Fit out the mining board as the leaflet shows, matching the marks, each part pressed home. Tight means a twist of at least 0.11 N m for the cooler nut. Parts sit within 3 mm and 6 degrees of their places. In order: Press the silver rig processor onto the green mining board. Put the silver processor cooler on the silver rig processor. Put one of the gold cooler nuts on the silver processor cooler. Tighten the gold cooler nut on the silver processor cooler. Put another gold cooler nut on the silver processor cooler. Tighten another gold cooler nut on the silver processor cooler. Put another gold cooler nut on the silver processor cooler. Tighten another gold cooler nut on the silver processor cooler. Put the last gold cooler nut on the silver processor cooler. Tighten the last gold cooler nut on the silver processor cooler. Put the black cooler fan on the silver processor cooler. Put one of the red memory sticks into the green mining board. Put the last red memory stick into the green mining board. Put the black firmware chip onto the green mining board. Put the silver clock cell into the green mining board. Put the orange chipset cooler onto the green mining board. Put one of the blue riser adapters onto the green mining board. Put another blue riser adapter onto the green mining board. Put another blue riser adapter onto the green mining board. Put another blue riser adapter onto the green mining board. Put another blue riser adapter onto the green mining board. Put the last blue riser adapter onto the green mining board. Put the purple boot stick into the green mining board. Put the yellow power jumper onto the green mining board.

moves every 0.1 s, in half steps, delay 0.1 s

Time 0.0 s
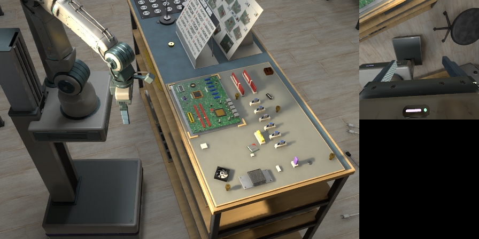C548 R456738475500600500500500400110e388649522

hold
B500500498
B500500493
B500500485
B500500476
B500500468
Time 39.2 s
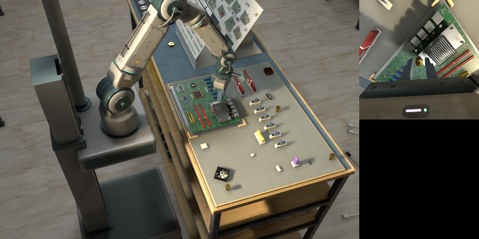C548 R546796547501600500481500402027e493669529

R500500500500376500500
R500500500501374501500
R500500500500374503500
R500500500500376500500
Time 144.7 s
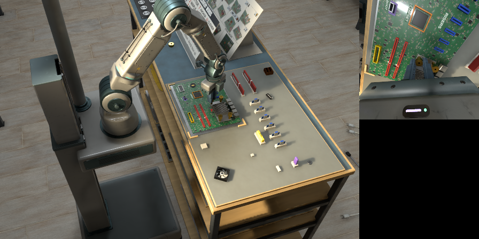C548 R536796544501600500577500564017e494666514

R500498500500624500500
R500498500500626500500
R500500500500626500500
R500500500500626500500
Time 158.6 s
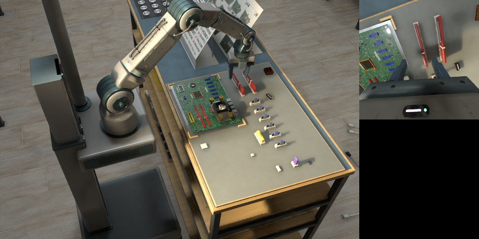C548 R567791575500600500599500515060e506683535

R504530510501484499500
hold
R500504500
R500498500500500500500
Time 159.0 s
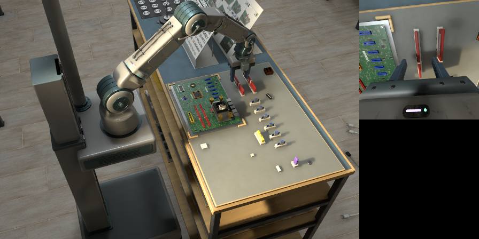C548 R569797578501600500596499529060e509688537

R500500500
hold
R500506500500500500460
R499516501500500500460
R497528500500500500472
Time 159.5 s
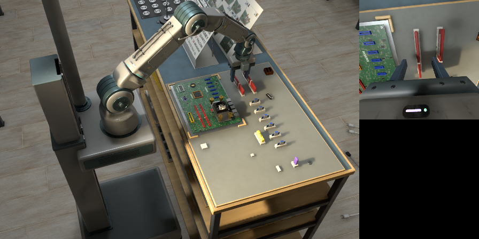C548 R569797578501600500596499530045e510688537

R497532500
R500530500
R500520500
R500512500
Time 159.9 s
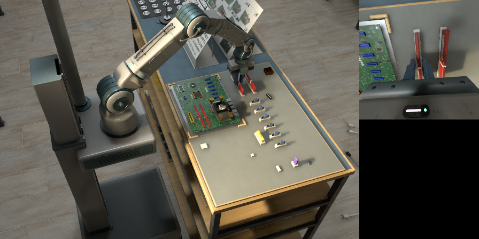C548 R569803578500600500596500530017e511691538

hold
hold
hold
R500500500500502500483
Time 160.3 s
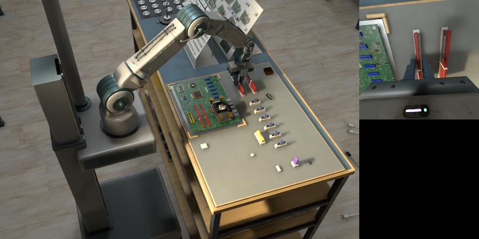C548 R569805578500600500596500530017e512692538

hold
hold
hold
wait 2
R500480500e488488505
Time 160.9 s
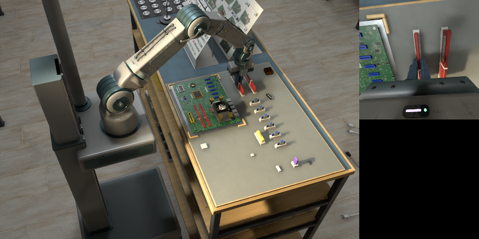C548 R568805578500600500596500529006e512692538

R500456500e482476501
R500426500e475464490
R496414493e471454480
R470426465e460438466
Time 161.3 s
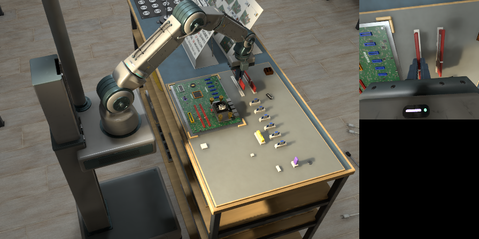C548 R568794578501600500596499529006e508687538

R441454432
R422480409
R418492402
R415498402
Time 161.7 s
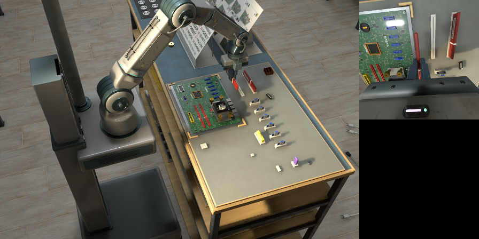C548 R557786564501600500596499529006e499674529

R415500402
R415500402
R416500403
R420506407
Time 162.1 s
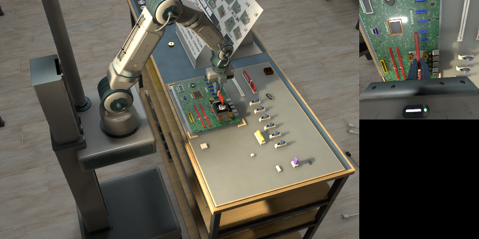C548 R539786544501600500596499529006e488663518

R430518418500500500500
R458540449
R484558479
R499558499
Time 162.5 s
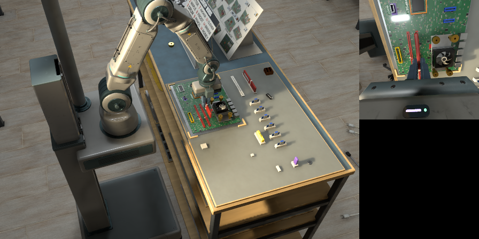C548 R528793529501600501596499529006e485660512

R501542501
R500520500
hold
hold
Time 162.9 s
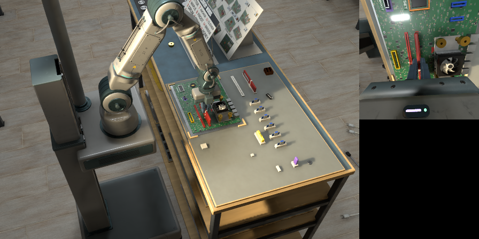C548 R528799530501600500596499529006e489662513

hold
R500502500
R500504500
R500506500
R500508500
R500510500
